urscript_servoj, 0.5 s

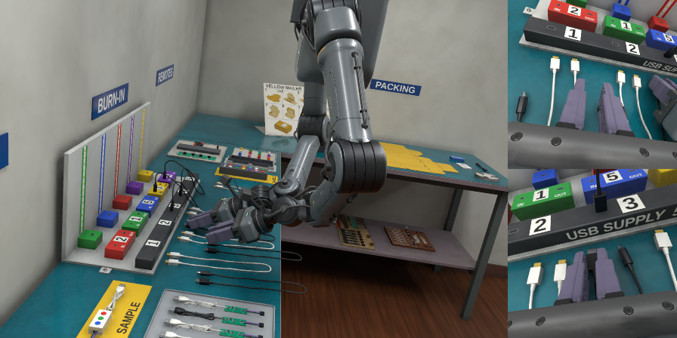R joints -11 -5 -68 64 68 -10 -159, 306 38 15, 86 -6 -50, -7 -100 0, 15. L joints -17 45 -76 104 63 -11 -143, 236 197 61, 85 -12 -50, -8 -99 12, 21. Torso joints 588. Base. Camera 148 1327 605, 1 -95 -30, -99 -5 14
servoj([-0.1839, -0.0910, -1.1940, 1.1150, 1.1792, -0.1780, -2.7829]) # right
rq_move(215) # right
servoj([-0.2989, 0.7788, -1.3270, 1.8225, 1.1028, -0.1934, -2.5001]) # left
rq_move(199) # left
set_torso([0.588])
set_base([0.000, 0.000, 0.0000])

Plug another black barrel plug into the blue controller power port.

servoj([-0.1992, 0.2684, -1.2582, 1.5488, 1.1201, -0.2893, -2.8505]) # right
rq_move(254) # right
servoj([-0.2950, 0.4201, -1.3314, 1.6513, 1.2146, -0.2211, -2.7293]) # left
set_base([0.000, 0.000, -0.0001])
